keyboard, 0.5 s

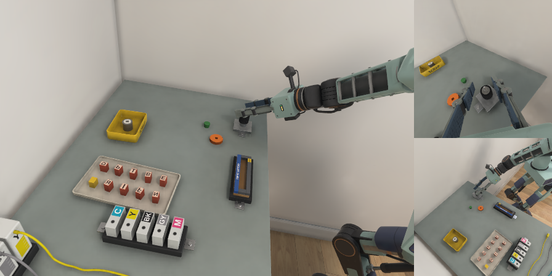R 177 488 762, -64 57 52, 63 0 78, 49. Base. Camera 1364, 6 63 77, 99 -10 0

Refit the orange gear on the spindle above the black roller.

> a41 r6 s72 q4 z13
